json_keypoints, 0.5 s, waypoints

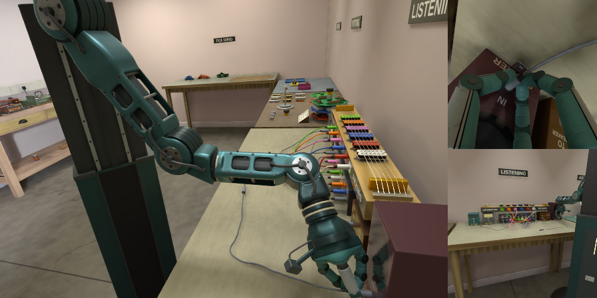R 508 326 44, 31 24 -92, -80 59 -11, 6, tips 0 -19 152, 7 4 150, -6 4 150. Base. Camera 726 -29 505, -83 41 -38, 48 87 -10
{"arm": {"points": [471.4, 297.5, 154.6, 518.7, 318.5, 45.6, 498.0, 333.7, 42.6], "thumb": [0.0, -18.7, 152.3], "index": [6.5, 3.8, 150.0], "middle": [-6.4, 3.7, 149.9]}, "base": [0.0, 0.0, 0.000]}

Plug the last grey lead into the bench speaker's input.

{"arm": {"points": [460.2, 287.9, 170.8, 517.1, 302.4, 63.4, 477.7, 331.5, 57.7], "thumb": [0.0, -22.7, 152.5], "index": [21.3, 12.5, 152.4], "middle": [-21.2, 11.7, 152.5]}}
